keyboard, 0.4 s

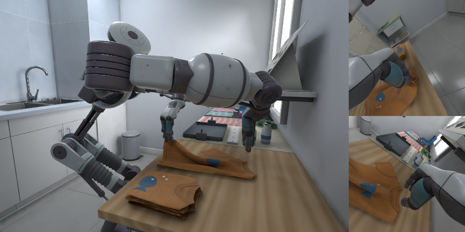R 287 247 723, 2 100 2, 29 -2 96, 37, tips 21 30 154, 30 87 155, 6 87 154. L -22 258 828, 0 100 -1, 29 1 96, 0, tips 20 -48 153, 30 -62 155, 7 -63 154. Base. Camera 358, 0 19 98, 100 -1 0

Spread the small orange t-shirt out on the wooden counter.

R> d2 f9 w15 z15 thumb 0 -3 0 index 0 3 0 middle 0 4 0 L> d7 f22 w20
